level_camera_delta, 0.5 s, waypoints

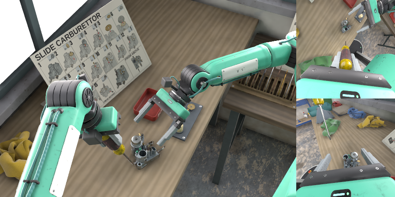R -3 914 656, -66 53 -53, -63 -1 78, 100. L -97 752 509, 29 94 15, 96 -29 -7, 31. Base. Camera 1053, -1 76 65, 100 1 0

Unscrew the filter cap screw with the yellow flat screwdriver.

R505551515495508506500 L502498513500542505469 B500500500
